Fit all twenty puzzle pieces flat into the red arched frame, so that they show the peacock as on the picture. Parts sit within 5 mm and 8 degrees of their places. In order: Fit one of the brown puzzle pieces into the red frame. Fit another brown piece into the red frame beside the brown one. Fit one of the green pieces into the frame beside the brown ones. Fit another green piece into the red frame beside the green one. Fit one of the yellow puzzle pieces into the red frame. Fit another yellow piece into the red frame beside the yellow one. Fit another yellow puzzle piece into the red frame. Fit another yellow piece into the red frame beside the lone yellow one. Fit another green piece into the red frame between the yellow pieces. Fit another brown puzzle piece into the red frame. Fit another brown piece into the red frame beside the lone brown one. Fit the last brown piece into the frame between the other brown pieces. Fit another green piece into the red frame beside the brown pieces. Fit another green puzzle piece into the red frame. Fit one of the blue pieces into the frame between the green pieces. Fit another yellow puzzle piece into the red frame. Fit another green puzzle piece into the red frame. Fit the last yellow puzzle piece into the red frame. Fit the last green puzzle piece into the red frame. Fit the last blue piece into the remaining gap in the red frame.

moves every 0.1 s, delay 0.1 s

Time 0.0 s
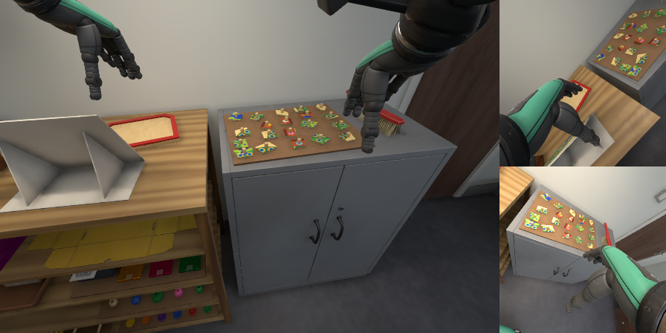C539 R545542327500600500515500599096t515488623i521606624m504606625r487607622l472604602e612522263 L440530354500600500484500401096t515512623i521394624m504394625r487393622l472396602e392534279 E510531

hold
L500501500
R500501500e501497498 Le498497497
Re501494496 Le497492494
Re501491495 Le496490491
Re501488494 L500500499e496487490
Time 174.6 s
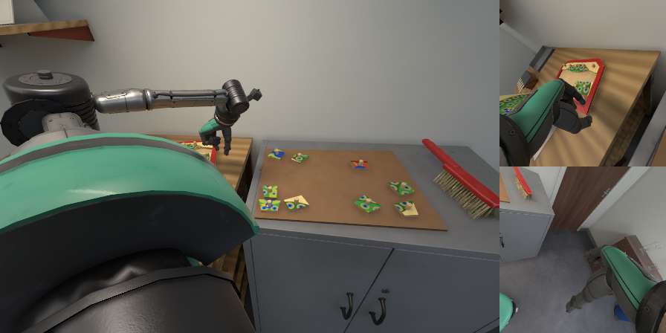C537 R602539200499600500586501552096t515488623i521606624m504606625r487607622l472604602e566534116 L480592397500600500568500426015t515474624i515432625m506457574r490460566l479461559e427527330 E560535

L555500497500531500500
L556500497500531500500
L556500497500531500500
L555500497500531499500
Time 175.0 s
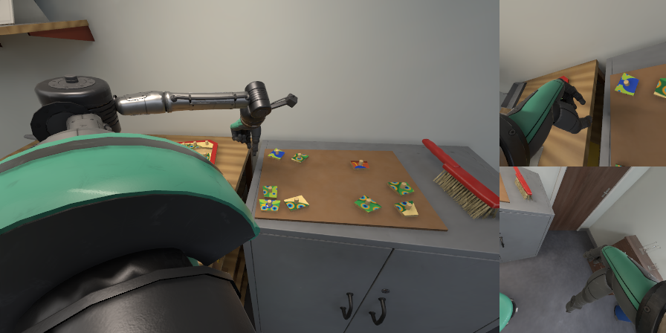C537 R602539200499600500586501552096t515488623i521606624m504606625r487607622l472604602e566534116 L505592395499600500526500404015t515474624i515432625m506457574r490460566l479461559e434531335 E560535

L555500498500531499500
L555500498500531499500
L555500497500531499500
L555500497500531499500
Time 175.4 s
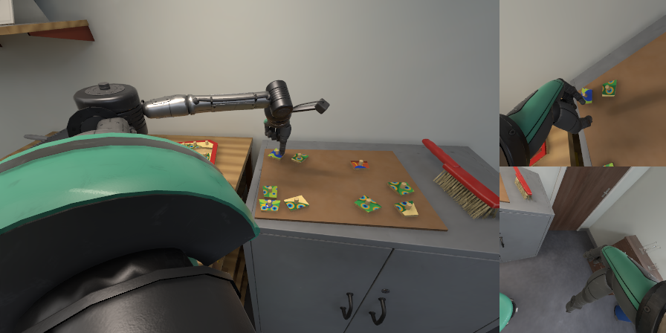C537 R602539200499600500586501552096t515488623i521606624m504606625r487607622l472604602e566534116 L529592394500600500479500402015t515474624i515432625m506457574r490460566l479461559e442536341 E560535

L555500498500531500500
L556500498500531500500
L556500498500531499500e534511510
L555500498500531499500e539509509
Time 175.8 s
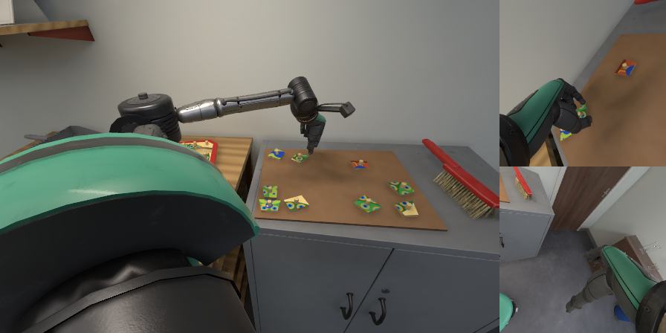C537 R602539200499600500586501552096t515488623i521606624m504606625r487607622l472604602e566534116 L553592393499600500437499423015t515474624i515432625m506457574r490460566l479461559e457542346 E560535

L555499498500531499500e545512507
L556501497500531499500e550513504
L554503498500530499500
L550507498500528499500
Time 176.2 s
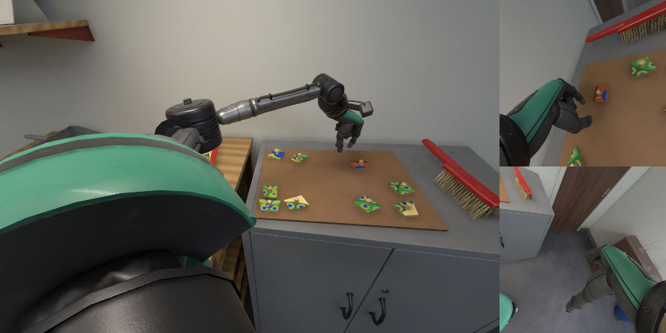C537 R602539200499600500586501552096t515488623i521606624m504606625r487607622l472604602e566534116 L578592391499600500408499460015t515474624i515432625m506457574r490460566l479461559e478547348 E560535

L537512499500521499500
L517517500500510499500
L503516501
L498511501
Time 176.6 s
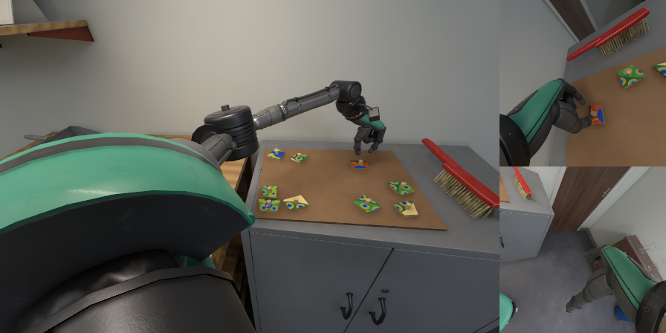C537 R602539200499600500586501552096t515488623i521606624m504606625r487607622l472604602e566534116 L587598391500600500402500478015t515474624i515432625m506457574r490460566l479461559e490551346 E560535

L499507500
L500504500
L500503500
hold
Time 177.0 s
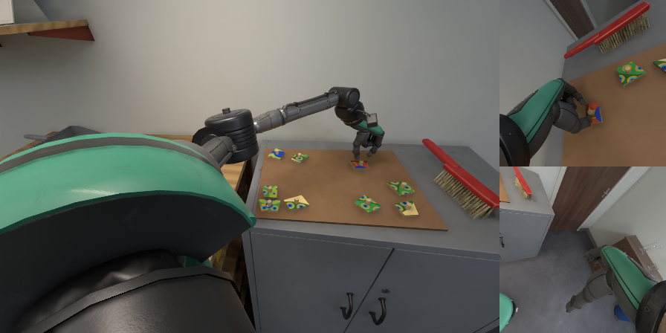C537 R602539200499600500586501552096t515488623i521606624m504606625r487607622l472604602e566533116 L587601391500600500402500478015t515474624i515432625m506457574r490460566l479461559e490552345 E560535

hold
hold
hold
hold
L500507500t500497500i500501500
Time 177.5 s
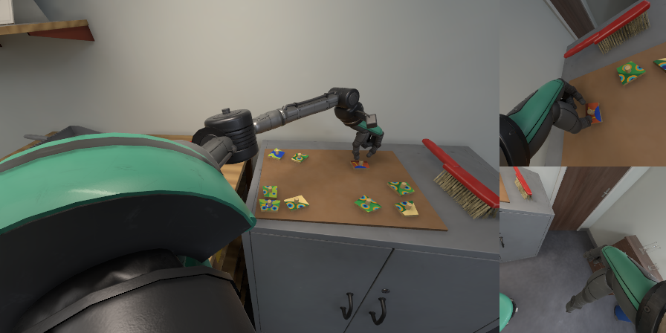C537 R602539200499600500586501552096t515488623i521606624m504606625r487607622l472604602e566533116 L587601391500600500402500478015t515474624i515432625m506457574r490460566l479461559e490552345 E560535

L499513501t500495500i500504500
L499514501t500495500
L500510500t500496500i500504500
L500506499t500496500i500504500
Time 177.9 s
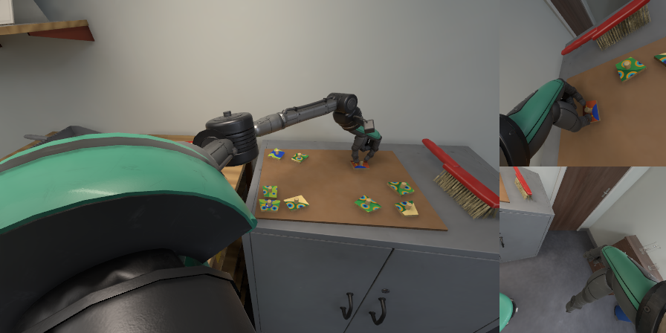C537 R602539200499600500586501552096t515488623i521606624m504606625r487607622l472604602e566534116 L587606391500600500402500478009t515469624i516435625m506457574r490460566l479461559e491554345 E560535

Lt500496500i500504500
Lt500495500i500504500
Lt500495500i500504500
Lt499495500i500504500
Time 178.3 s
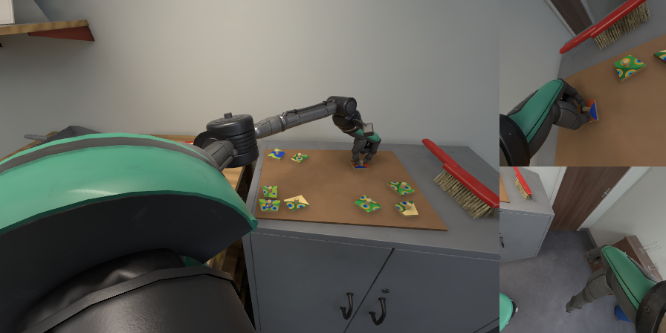C537 R602539200499600500586501552096t515488623i521606624m504606625r487607622l472604602e566534116 L587606391500600500402500478003t515465625i516439625m506456574r490460566l479461559e491554345 E560535

Lt500498500i500501500
Lt500495498i501504498m500500499r500500499
Lt501494497i501506498m500500497r500500497l500500497
L501499500t501492497i501507498
L501492500m500500497r500500497
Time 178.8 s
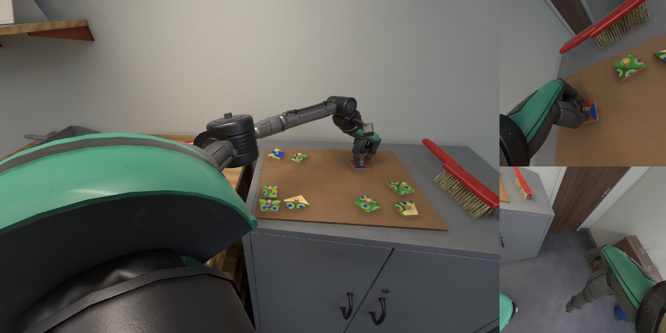C537 R602539200499600500586501552096t515488623i521606624m504606625r487607622l472604602e566534116 L587606391500600500402500478000t515464624i516441625m506456572r490460563l479461557e491554345 E560535

L500482500m500500497r500500497l501499498
L496470500500498500500m500500497l501499498
L490464501500494500500t500495499i501505499m500500497r500499498l500499498
L474472502500485500500
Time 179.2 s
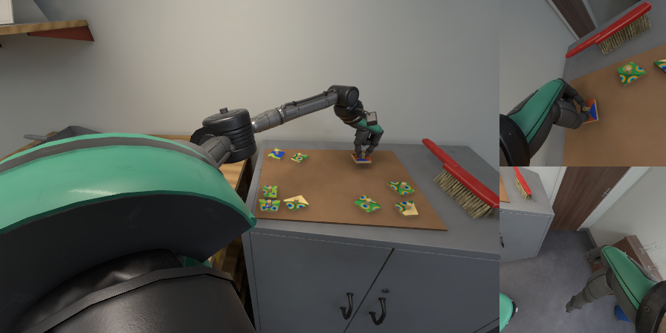C537 R602539200499600500586501552096t515488623i521606624m504606625r487607622l472604602e566533116 L585595391500600500403500474000t515464624i516441625m507456568r491460560l479460555e487550346 E560535

L458487503500475501500e451488506
L450497504500470501500e448487503
L449499503499469500500t501493498
L449500503499469500500i501506498r499499500
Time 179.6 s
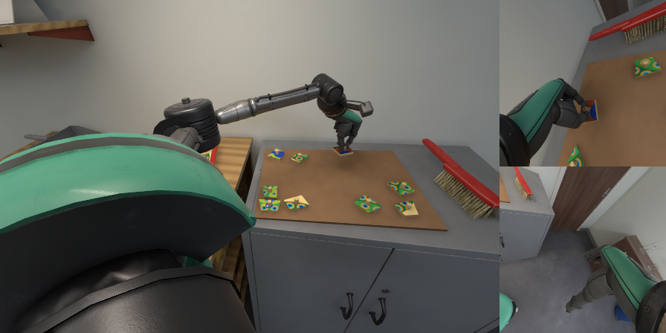C537 R602538200499600500586501552096t515488623i521606624m504606625r487607622l472604602e567533116 L566592393500600500422500437000t515464625i516441626m507456567r491459560l479459554e466545348 E560535

L449500503500469500500
L449500503500469501500m500500499r500499499
L449500504499469501500
L449500504499469500500
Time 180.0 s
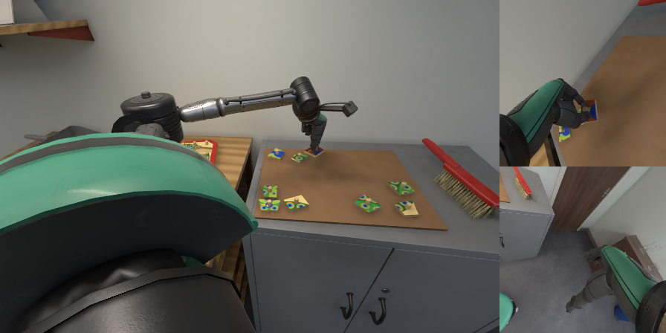C537 R602538200499600500586501552096t515488623i521606624m504606625r487607622l472604602e566533116 L543591394500600500459500409000t515464625i516441625m507456567r490458559l478459554e451540344 E560535

L449500504500469500500
L449500504500469501500
L448501504499469501500
L449500504499469501500
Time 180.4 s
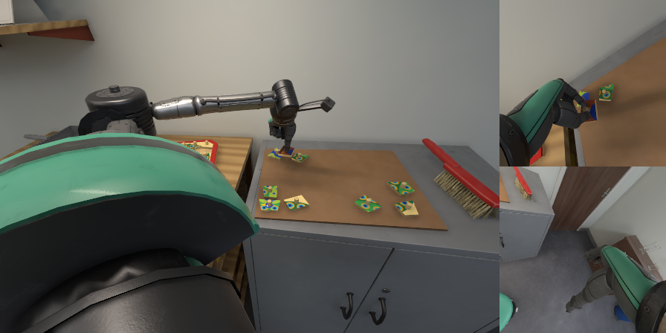C537 R602538200499600500586501552096t515488623i521606624m504606625r487607622l472604602e566533116 L521592396501600500504500400000t515464625i516441625m507456567r490458559l478459554e441535340 E560535

L449500504499469501500
L449500503499469501500
L448500504499469501500
L448500504500469501500
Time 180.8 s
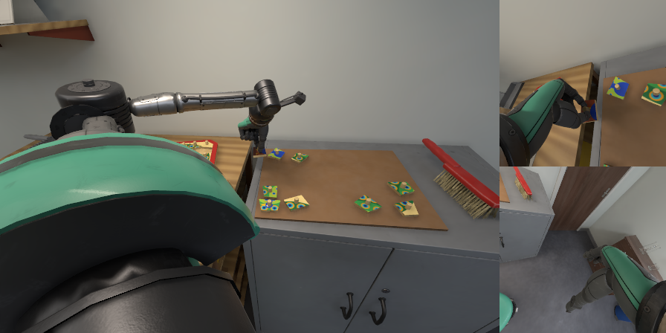C537 R602538200499600500586501552096t515488623i521606624m504606625r487607622l472604602e566533116 L499591397501600500549500413000t515464624i516441625m507456567r490458559l478459554e434531336 E560535

L448501504500468501500
L449501504499468501500e490499493
L449500503499469500500
L449500504499469500500
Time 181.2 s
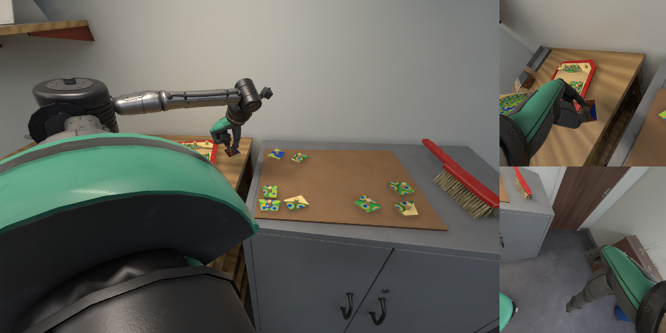C537 R603539200499600500586501552096t515488623i521606624m504606625r487607622l472604602e566534115 L477592399501600501583500444000t515464625i516441625m507456567r490458559l478459554e430530332 E560535

L448500504499469501500
L449499503500469501500
L449500503500469500500
L449500504500469500500
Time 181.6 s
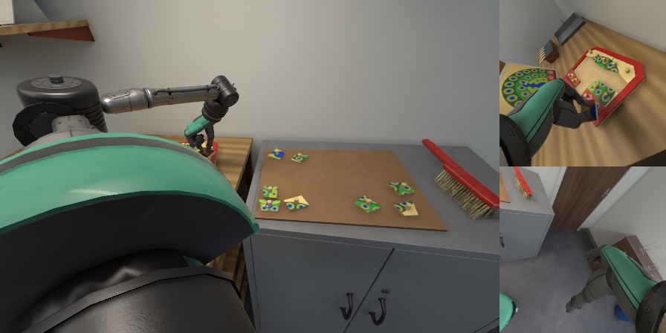C537 R603539200499600500586501552096t515488623i521606624m504606625r487607622l472604602e566534115 L454592400501600500599499488000t515464624i516441625m507456567r490458559l478459554e427528330 E560535

L450500504499470500500
L451502503500470500500
L455506503500472501500
L471511502500483501500
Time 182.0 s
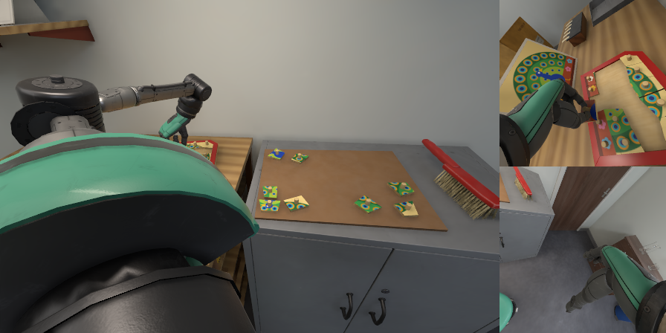C537 R603539200499600500586501552096t515488623i521606624m504606625r487607622l472604602e566534116 L433593402501600500594499533000t515464624i516441625m507456567r490458559l478459554e428529331 E560535

L489514501500494500500t502493498i500506498
L498512500
L501508500
L501505500
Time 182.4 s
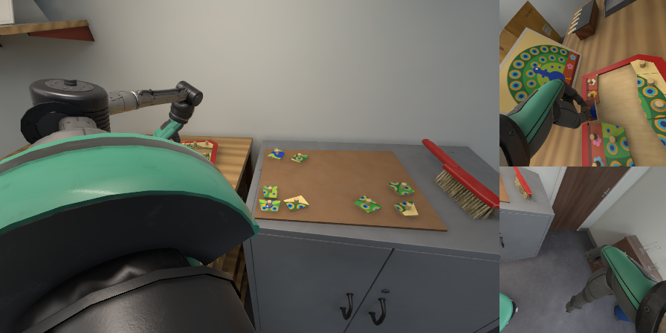C537 R603539200499600500586501552096t515488623i521606624m504606625r487607622l472604602e566534116 L430599402501600500592499538000t516464625i516441625m507456567r490458559l478459554e429530332 E560535

L500503500
Lt501495499i501504499
Lm500500501r500500501
hold
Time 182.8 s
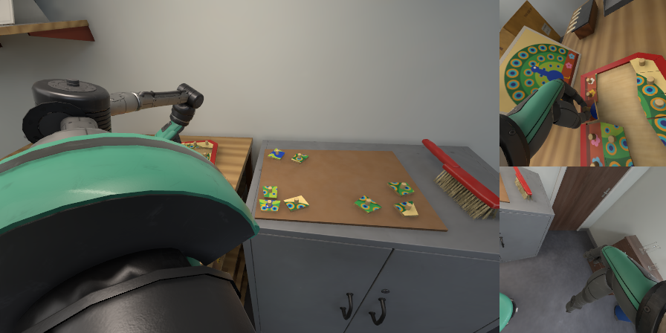C537 R603539200499600500586501552096t515488623i521606624m504606625r487607622l472604602e566534115 L430600402501600500593499538001t516464625i516441626m507456567r490458559l478459554e430530332 E560535

hold
L500500500
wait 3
L500502499500502501500
L501504499501503502500
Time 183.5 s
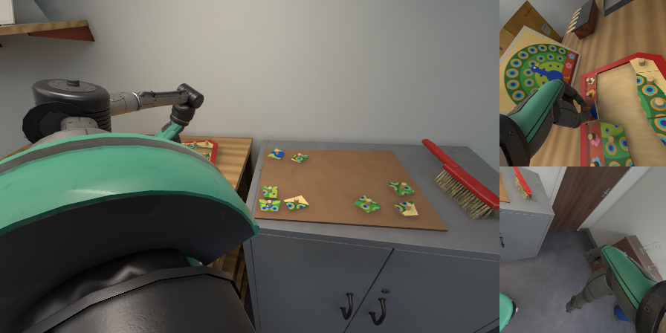C537 R603539200499600500586501552096t515488623i521606624m504606625r487607622l472604602e566534115 L430600402500600500593500537000t516464625i516441626m507456567r490458560l478459554e430530332 E560535

L501505499501503501500
L500505499500501500500
L500506500
L500506500
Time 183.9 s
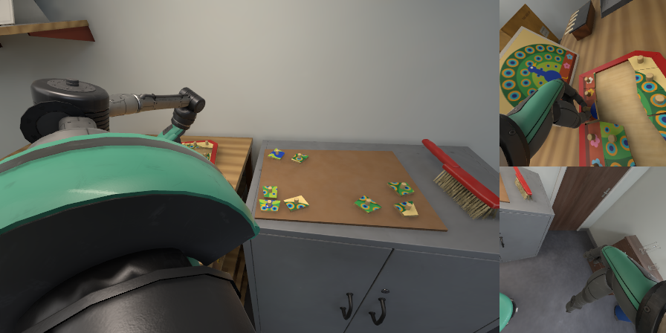C537 R603539200499600500586501552096t515488623i521606624m504606625r487607622l472604602e566534116 L430603402499600501594501535000t516464625i516441626m507456567r490458560l478459554e430530332 E560535

L500505500
L500505500
L499504499
L499503498t499495498m500500501l500501501
